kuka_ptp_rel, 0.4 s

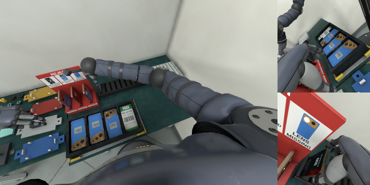R joints 61 -2 -72 73 25 -79 67, 594 117 160, -1 6 -100, 100 5 0, 49, tips 15 3 125, 15 90 126, 6 44 69, -10 40 61, -21 40 55. L joints 55 89 -70 97 136 -77 -102, 366 400 211, 1 -18 -98, 12 98 -17, 90, tips 15 6 124, 24 -100 125, 6 -99 125, -10 -40 66, -22 -39 60. Torso joints 777. Base. Camera 116 -20 674, 50 -15 -85, -29 -96 0

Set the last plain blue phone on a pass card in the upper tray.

R: PTP_REL {A1 2.56, A2 0.92, A3 2.73, A4 5.58, A5 2.08, A6 -6.39, A7 -0.51}
R: GRIP(33.9)
R: SET_middle({middle_x 0.0, middle_y 0.1, middle_z -3.2})
R: SET_ring({ring_x 0.1, ring_y 0.5, ring_z -2.9})
R: SET_little({little_x -0.4, little_y 1.1, little_z -2.3})
L: PTP_REL {A1 0.00, A2 0.03, A3 0.01, A4 0.06, A5 0.00, A6 0.02, A7 0.02}
